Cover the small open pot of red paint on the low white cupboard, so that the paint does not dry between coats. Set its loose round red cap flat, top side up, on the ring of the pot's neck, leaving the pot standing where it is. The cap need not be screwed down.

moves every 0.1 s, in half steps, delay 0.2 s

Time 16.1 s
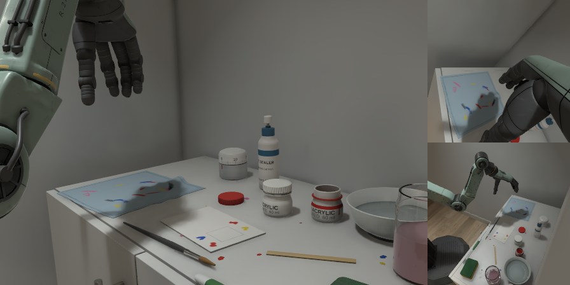C511 R453513432500600500513500599115t519487648i527625649m505626650r484626645e435526355

hold
Rm500498500
Ri497500500m500477498r500488501
Ri495500500m501448482r500451492
Ri493500499m502436455r502430465
Rm502455450r503442438
Rm502481465r503474446
Rm501496487r501495471
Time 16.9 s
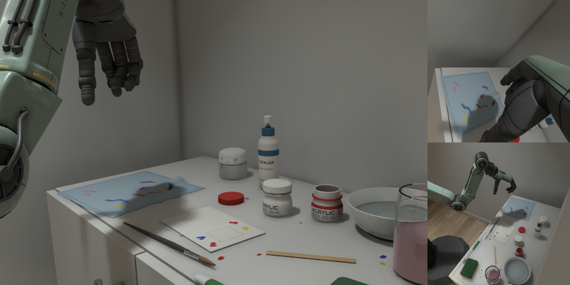C511 R453513432500600500513500599086t519487647i521622649m506562618r484562623e435526355

Rm500498492r500500491
R500500500i500501500m500500494
R510500497502498495500t500503501i500497500m500500496
R527500491506494486500t500507501i500493500
R545502487509492478500t500510501i500491500
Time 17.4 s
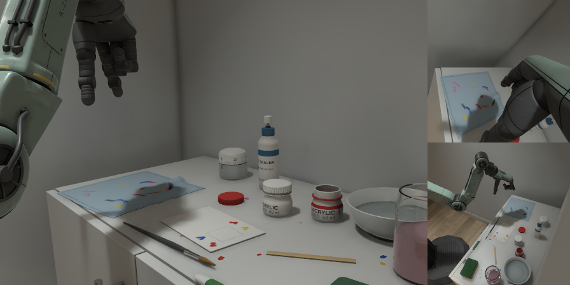C511 R453513432501600500512500599081t520487648i520621650m508553590r486549580e435526355

R559506485511490472500t500511500i500491500
R570508484511486468500t500510500i500490500
R580514481508486465500t500510500i500490500
R583520479506486466500t500510500i500495500
R590526479502486468500t500510500i500495500
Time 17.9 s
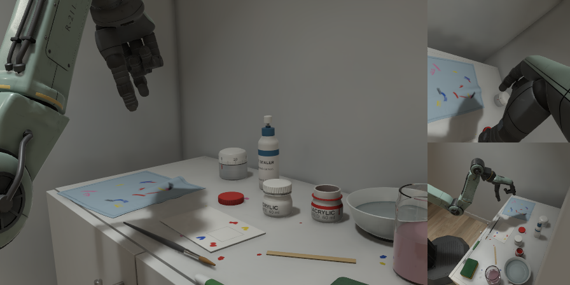C511 R469515428524596510501489599058t520502649i520605650m508553590r486549580e437531349

R588534479498486472500t500503500i500495500m500500499
R579538484496486478500t500512500i501483499m500500497r500500498
R561540488494490483500t500501500i500499500m500499500r500499500
R542536491496492487500t500504500i500499500m500500501r500500501
R524526495496496493500t500497500i499507500
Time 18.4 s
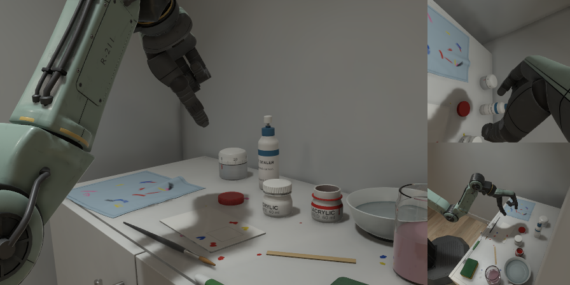C511 R493523423546588514485492599037t520516649i520591650m508553588r486549579e443537340

hold
hold
hold
hold
hold
R505518515499498498500
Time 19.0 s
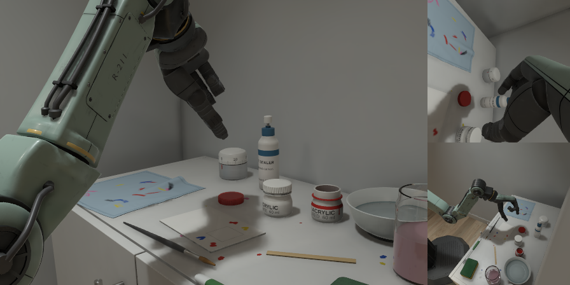C511 R497527423550586514482495598042t520514649i520598650m508553590r486549580e444539337

R511536532
R515552544497498499500
R515560548496496497500
R513568545
R511570541499496498500
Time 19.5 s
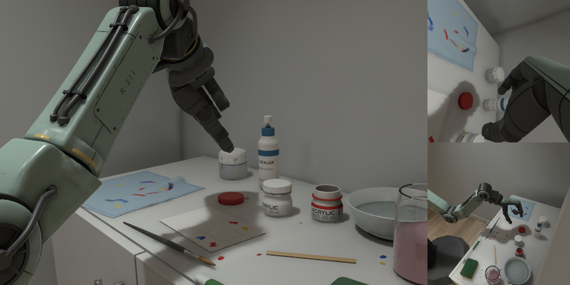C511 R500536430550586513481497598042t520514649i519598650m508553590r486549580e443538338

R509568531498496496500
R505562520498496496500
R503552510
R500536504500498500500
R499518503
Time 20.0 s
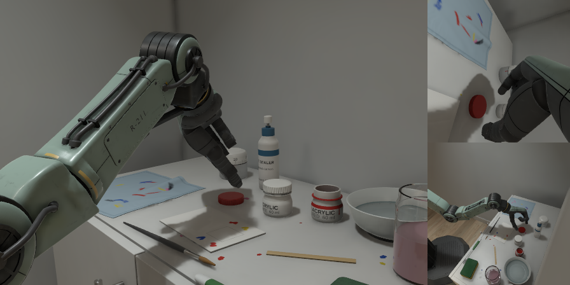C511 R503554438552585512478500597042t520514649i519598650m508553590r486549580e442539338

hold
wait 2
R499502498t500504500i500497500
R499508498t500507499i500495500m500500499r500500499
R497510499499500498500t500502500i500499500m500499500
R498512501t500503500i500497500m500499500
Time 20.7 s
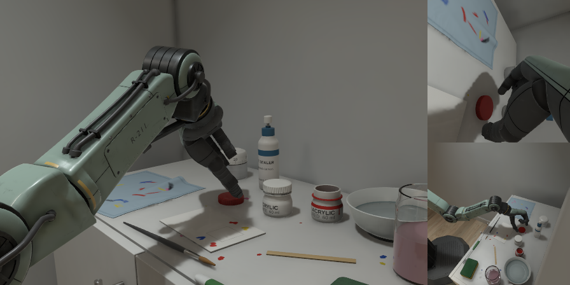C511 R503557439552585512477500597041t520515649i519597650m508553590r486549580e441540337

R500510500t500499500i500501500m500500501
R500510500r500500501
R500510500i500501500
R500512500
R500512500
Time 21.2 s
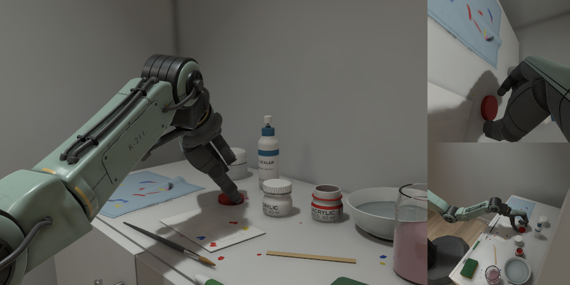C511 R503560439552584512477500597036t520518649i520594650m508552590r486549579e440541336

R500510500
R500510500
hold
R500500500
hold
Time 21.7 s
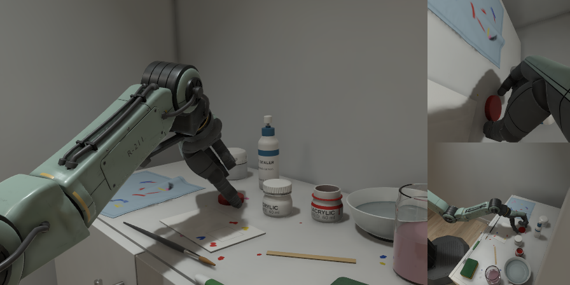C511 R503562439552584512477500597037t519518648i519595650m508552590r486549580e440541336

hold
hold
hold
hold
Rt500502500i500498500
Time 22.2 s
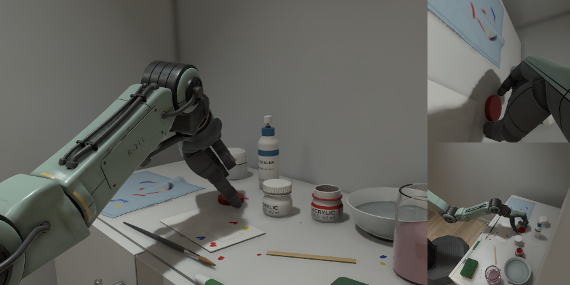C511 R503562439552584512477500597037t519518648i519595650m508552590r486549580e440541336

Rt500506500i500495500
Rt500509500i500491500
Rt501511500i501489500
Rt501500500i501499500
Rt501502500i501497500m500500497r500500497
R500500500i500497499m500499496r500500496
R502490499t500504499i500495499
R503476496500502500500t500504499m500500496r500500496
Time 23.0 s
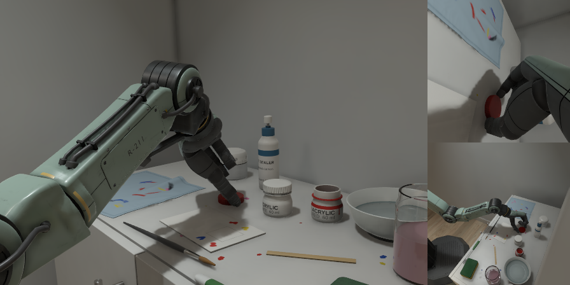C511 R503562439552584512477500597027t519524649i520588650m508552589r486549579e440541336

R508456494500506500500
R514444487500512500500m500500497r500501497
R528438475500516500500m500501497
R541438465500518500500
R555446458500520500500
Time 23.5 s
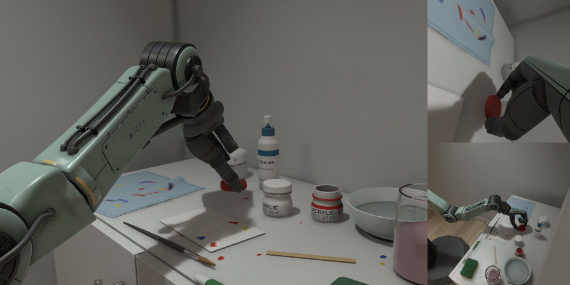C511 R504554437553584510482500598025t519525648i520587650m508552583r486549573e441540338

R562460454500520500500
R569472455500518500500
R572482456498518501500
R575492457498520501500
R575500461499520498500
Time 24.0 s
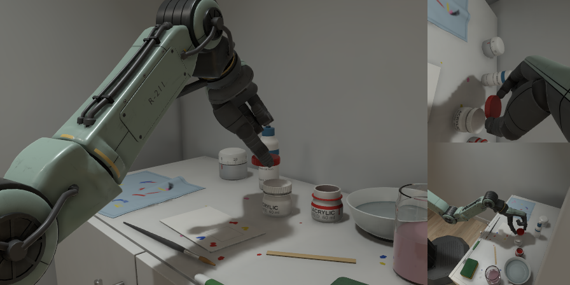C511 R519541425553584501499499600026t519525648i520587650m508553581r486550573e448536337

R565512468499516498500
R551520477500512500500
R534524488502508499500
R517522494
R507514496
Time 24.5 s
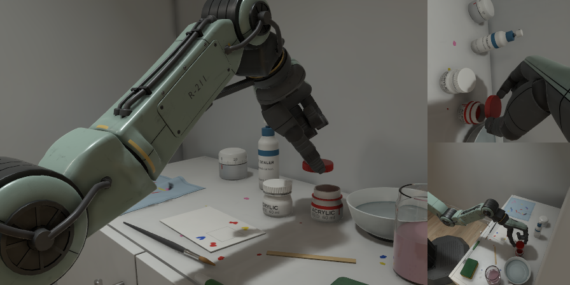C511 R538542415552585492515500599026t519525648i520587650m508553581r486550573e456533335

R502504499499500498500
hold
R498500501
hold
R497504499
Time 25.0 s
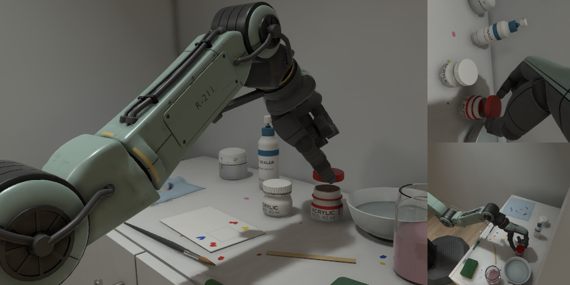C511 R540545414553584491517500599026t519525648i520587650m508553581r486550573e456533334

R497508499498500501500
R497508499497500499500
R498506501497500499500
R498508501
R498508501497500499500
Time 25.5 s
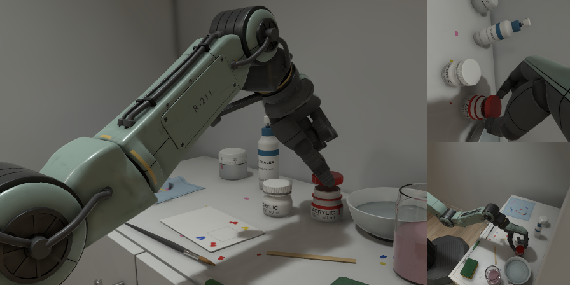C511 R540547414553584490517501599026t519525648i520587650m508553581r486550573e455534334

R499510498
R500510500
R500510500
R500508500
R500510500
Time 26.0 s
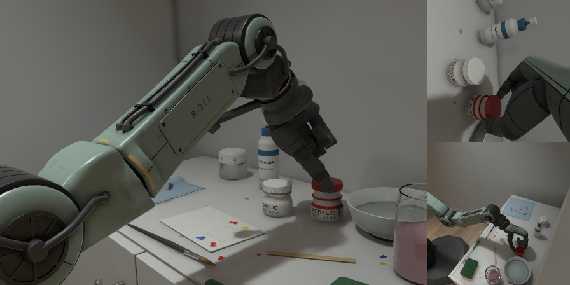C511 R540550414553584489517503599026t519525648i520587650m508553581r486550573e455534334

R500508500
R500504500
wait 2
Rt500503500i501497500
R500500500t500501500i500499500
Rt500499500i500501500
R500498500
R500492500t500499500i500501500
R498482501t500499500i500501500
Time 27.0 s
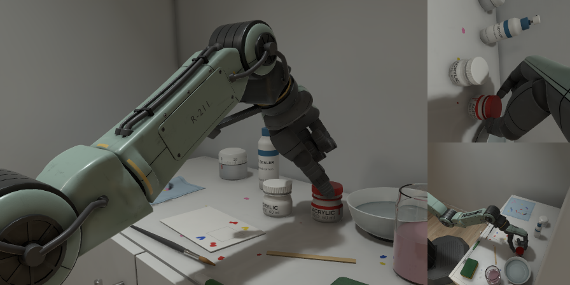C511 R540551414553584489517502599027t519524648i519588650m508553581r486550573e454535333

R495466498t500496500i500503500
R491452495t500492500i500507500m500500504r500499503
R483440493t500490500i500510500m500499506r500499505
R474434488t501491500i500510500m500500506r500499505
R463436484m500500504r500500504
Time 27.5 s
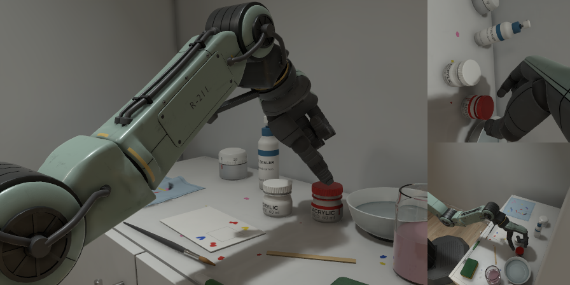C511 R539544414554584489517502599033t519520648i519592650m508553582r486549573e455533335

R458442483
R461454483m500500502
R471468485
R482486491
R495496498
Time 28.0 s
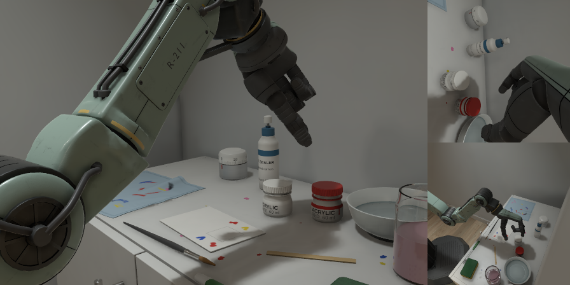C511 R529528410554584489516502599047t520511648i519602650m508553589r486549579e454533337

hold
hold
hold
hold
hold
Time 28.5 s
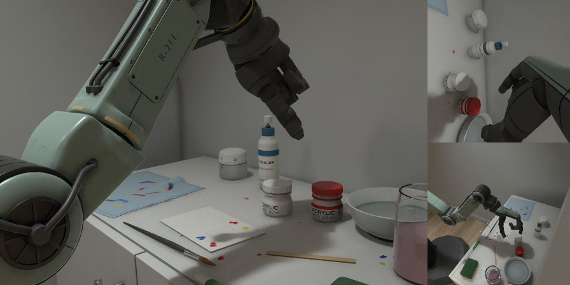C511 R527526409553584489517503599047t520511648i519602650m508553590r486549579e453533337

hold
hold
hold
hold
hold
